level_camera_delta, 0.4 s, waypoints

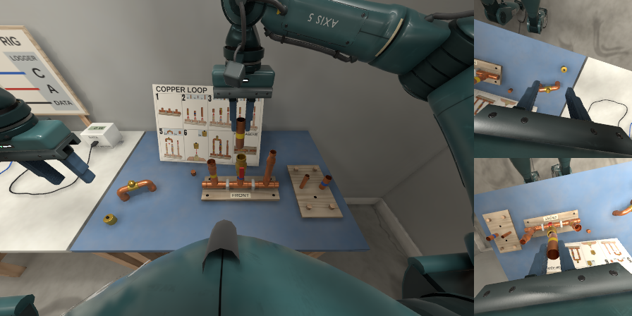R 9 213 313, -2 100 -4, -100 -2 -5, 21. L -339 260 197, -1 100 0, -100 -1 -7, 52. Base. Head -4 46. Camera 500, 0 72 69, 100 0 0

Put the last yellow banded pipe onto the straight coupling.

R427524518501500501479 L500500500 B500500500 E500500
